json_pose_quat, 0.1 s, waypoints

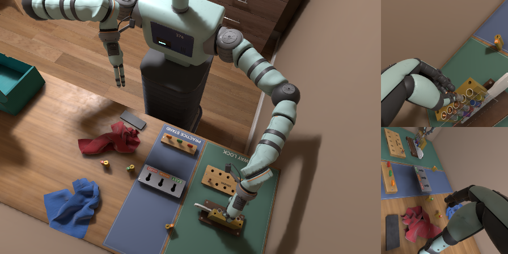R 380 -82 305, 0 0 -100, 83 56 0, 81, tips 13 -10 103, 18 89 104, 3 90 105. L 640 446 160, 0 0 -100, -100 -1 0, 3, tips 13 -32 104, 20 -45 105, 6 -49 105. Base. Camera 821 271 975, -46 -6 -89, -37 92 12
{"right": {"position": [0.380, -0.082, 0.305], "rotation": [0.000, 0.468, 0.884, 0.001], "gripper": 0.081, "thumb": [0.013, -0.010, 0.103], "index": [0.018, 0.089, 0.104], "middle": [0.003, 0.090, 0.105]}, "left": {"position": [0.640, 0.446, 0.160], "rotation": [0.001, 0.711, -0.703, -0.002], "gripper": 0.003, "thumb": [0.013, -0.032, 0.104], "index": [0.020, -0.045, 0.105], "middle": [0.006, -0.049, 0.105]}, "base": [0.000, 0.000, 0.000]}

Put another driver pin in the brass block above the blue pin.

{"right": {"rotation": [0.000, 0.470, 0.883, 0.001]}, "left": {"position": [0.641, 0.446, 0.159], "gripper": 0.000, "thumb": [0.014, -0.043, 0.100], "index": [0.019, -0.041, 0.103], "middle": [0.005, -0.043, 0.102]}}
